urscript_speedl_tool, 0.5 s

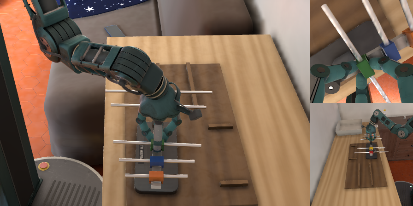R 24 788 723, -1 100 -8, -88 -5 -47, 18, tips 0 -15 151, 20 11 153, -12 7 151. Camera 916, 2 68 73, 100 -2 0

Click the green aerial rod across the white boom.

speedl(in_tool([0.001, 0.000, 0.002, 0.00, 0.00, 0.00]), a=5)
rq_move(190)
set_thumb([0.000, -0.035, 0.008])
set_index([0.031, 0.018, 0.011])
set_middle([-0.039, 0.022, 0.013])
